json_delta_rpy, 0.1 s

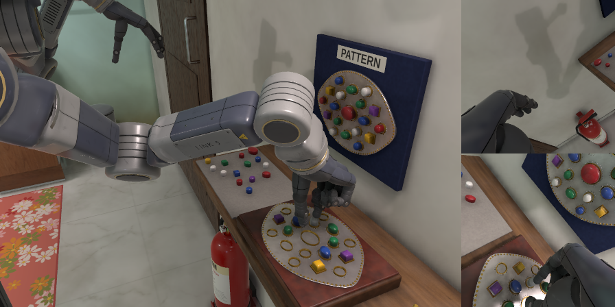R 508 -226 59, -8 -3 -100, 94 34 -9, 9, tips 15 30 125, 15 65 126, 7 42 70, -10 41 63, -22 40 57. L 334 341 232, 0 0 -100, -100 0 0, 96, tips 15 12 123, 21 -106 124, 4 -106 125, -13 -107 122, -28 -104 102. Base. Camera 227 -611 424, 31 83 -47, 93 -37 -4

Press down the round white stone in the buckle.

{"right": {"position": {"x": -0.1, "y": -0.1, "z": -4.1}, "middle": {"middle_x": 0.1, "middle_y": 0.5, "middle_z": 1.3}}}
